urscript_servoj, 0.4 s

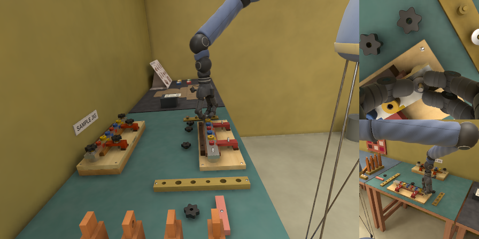R joints 87 58 -121 113 -58 -12 -99, 592 -378 54, -1 4 -100, -50 -87 -3, 10, tips 0 -18 159, 15 15 159, -15 15 160. Torso joints 882. Camera 511 585 426, 21 -91 -36, -98 -19 -9
servoj([1.5269, 1.0144, -2.1168, 1.9752, -1.0120, -0.2123, -1.7212])
rq_move(238)
set_thumb([0.000, -0.018, 0.159])
set_index([0.015, 0.015, 0.159])
set_middle([-0.015, 0.015, 0.160])
set_torso([0.882])

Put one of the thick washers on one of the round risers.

servoj([1.5276, 1.0154, -2.1161, 1.9756, -1.0119, -0.2120, -1.7220])
rq_move(231)
set_thumb([0.000, -0.021, 0.159])
set_index([0.015, 0.018, 0.159])
set_middle([-0.015, 0.018, 0.160])
